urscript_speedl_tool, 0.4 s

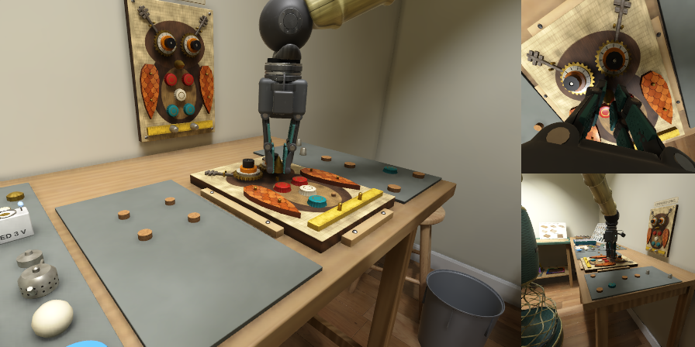R 39 166 538, 0 100 0, 100 0 -1, 17. Camera 1008, 1 34 94, 100 -3 0

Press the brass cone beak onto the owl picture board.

speedl(in_tool([0.000, -0.002, 0.016, 0.00, 0.00, 0.00]), a=5)
rq_move(255)
